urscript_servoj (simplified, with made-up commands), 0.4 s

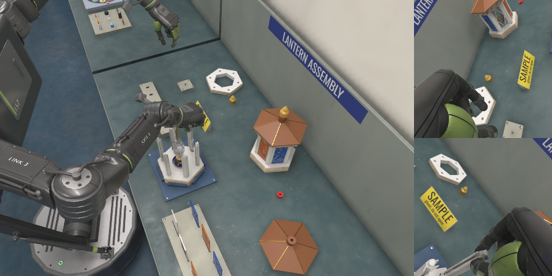R joints 87 29 -101 92 62 -38 35, 557 -9 937, 9 9 -99, 73 67 13, 0, tips 16 34 124, 17 54 125, 7 45 63, -10 43 56, -22 42 51. L joints 106 74 -108 102 96 -49 -4, 500 340 1011, 0 0 -100, -87 50 0, 12, tips 15 -27 125, 15 -66 125, 6 -43 74, -10 -40 66, -22 -39 59. Torso joints 444. Base. Camera 547 -664 1731, 6 60 -80, 100 -10 0
right: servoj([1.5109, 0.5099, -1.7598, 1.6119, 1.0828, -0.6557, 0.6136])
right: rq_move(255)
right: set_thumb([0.016, 0.034, 0.124])
right: set_index([0.017, 0.054, 0.125])
right: set_middle([0.007, 0.045, 0.063])
right: set_ring([-0.010, 0.043, 0.056])
right: set_little([-0.022, 0.042, 0.051])
left: servoj([1.8416, 1.2910, -1.8805, 1.7763, 1.6728, -0.8580, -0.0680])
left: rq_move(222)
left: set_thumb([0.015, -0.027, 0.125])
left: set_index([0.015, -0.066, 0.125])
left: set_middle([0.006, -0.043, 0.074])
left: set_ring([-0.010, -0.040, 0.066])
left: set_little([-0.022, -0.039, 0.059])
set_torso([0.444])
set_base([0.000, 0.000, 0.0000])

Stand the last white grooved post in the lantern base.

right: servoj([1.5039, 0.5086, -1.7590, 1.6109, 1.0691, -0.6535, 0.6207])
right: set_thumb([0.019, 0.052, 0.117])
right: set_index([0.019, 0.036, 0.118])
right: set_middle([0.007, 0.045, 0.062])
right: set_little([-0.021, 0.041, 0.051])
left: rq_move(223)
left: set_thumb([0.016, -0.028, 0.125])
left: set_index([0.015, -0.067, 0.125])
left: set_middle([0.006, -0.043, 0.075])
left: set_little([-0.021, -0.039, 0.059])
set_base([0.000, 0.000, 0.0001])
